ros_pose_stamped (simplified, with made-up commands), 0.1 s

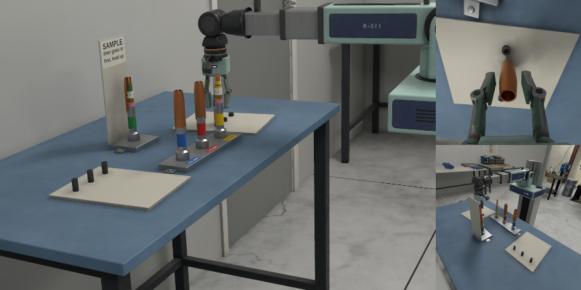R 678 25 910, 0 0 -100, 97 25 0, 41. Camera -205 1782 1388, 43 -85 -29, -90 -44 -5
pose: {position: {x: 0.6781, y: 0.0248, z: 0.9104}, orientation: {x: -0.613, y: -0.790, z: 0.000, w: 0.000}}
gripper: {position: 0.0407}

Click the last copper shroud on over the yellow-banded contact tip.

pose: {position: {x: 0.6782, y: 0.0248, z: 0.9107}, orientation: {x: -0.613, y: -0.790, z: 0.000, w: 0.000}}
gripper: {position: 0.0006}
